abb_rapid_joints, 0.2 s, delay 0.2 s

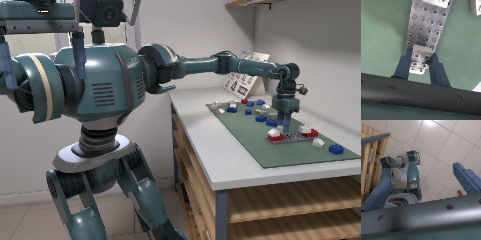R joints -7 129 42 110 -41 100 -138, 315 -273 1194, 0 0 -100, 0 -100 0, 110. L joints 73 83 -75 91 -92 88 63, 404 512 898, -1 0 -100, 82 -57 -1, 30. Torso joints 355. Base. Camera 827 -465 1266, -67 68 -31, 72 69 -4
T_ROB_R: MoveAbsJ [-6.7,129.5,41.5,110.2,-41.4,100.1,-137.7], vmax, fine, tool0;
T_ROB_R: g_MoveTo 110.0;
T_ROB_L: MoveAbsJ [73.1,82.9,-75.4,91.4,-92.2,88.3,63.2], vmax, fine, tool0;
T_ROB_L: g_MoveTo 30.4;
Set_torso [355.1];
Set_base [0.0,0.0,0.0];

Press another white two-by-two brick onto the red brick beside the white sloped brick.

T_ROB_L: MoveAbsJ [72.0,83.2,-75.9,92.0,-92.3,86.9,63.1], vmax, fine, tool0;
T_ROB_L: g_MoveTo 0.2;
Set_base [-0.1,0.1,0.0];
